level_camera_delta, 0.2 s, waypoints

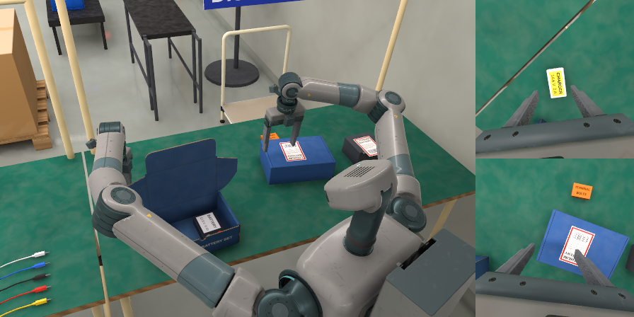R 191 937 1217, -3 100 7, 93 1 37, 103. L -346 1009 1001, 0 100 -1, 21 1 98, 83. Base. Camera 1077, 3 64 77, 100 -4 0

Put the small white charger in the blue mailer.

R498500577499502499500 L500501500501499500500
